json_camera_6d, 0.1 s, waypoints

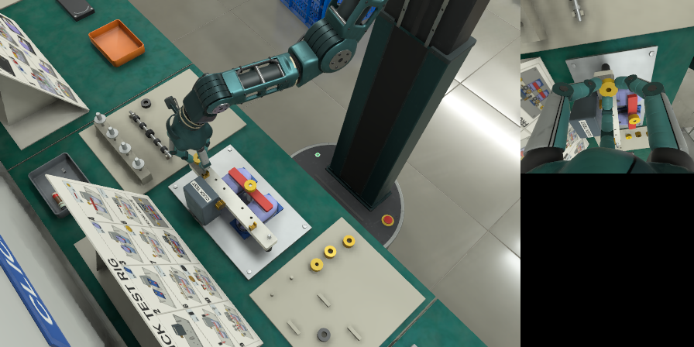R -151 -39 1124, 5 50 87, 100 -7 -1, 23, tips 0 -18 152, 19 11 152, -17 10 152. Base. Camera 1051, 3 -50 -86
{"arm": {"position": [-0.151, -0.039, 1.124], "rotation": [-0.054, -0.864, 0.500, 0.997, -0.070, -0.015], "gripper": 0.023, "thumb": [0.000, -0.018, 0.152], "index": [0.019, 0.011, 0.152], "middle": [-0.017, 0.010, 0.152]}, "base": [0.000, 0.000, 0.000]}

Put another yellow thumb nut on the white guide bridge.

{"arm": {"position": [-0.151, -0.038, 1.125], "rotation": [0.120, -0.856, 0.502, 0.992, 0.079, -0.103], "gripper": 0.009, "thumb": [0.000, -0.008, 0.148], "index": [0.007, 0.004, 0.146], "middle": [-0.005, 0.004, 0.146]}, "base": [0.000, 0.000, 0.000]}
